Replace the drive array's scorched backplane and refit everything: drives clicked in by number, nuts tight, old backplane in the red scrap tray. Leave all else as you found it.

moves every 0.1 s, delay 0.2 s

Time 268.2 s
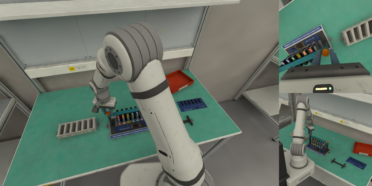C547 R454660358501600500403501522029e496533309

R500500500500555500500
R500500500500556500500
R500500500501556500500
R500500500501556500500
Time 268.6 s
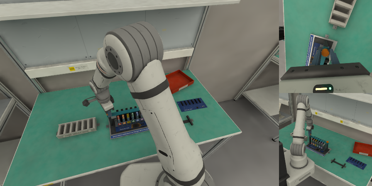C547 R454660358501600500451501587029e496533310

R500499499500555500500
R500499499500555500500
R500500500500556500500
R500500500501556500500
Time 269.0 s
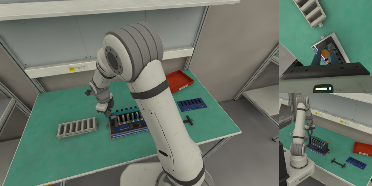C547 R454660358501600500532499595029e496533310

R500500500501556500500
R500500500500555500500
R500500500500555500500
R500500500501556500500
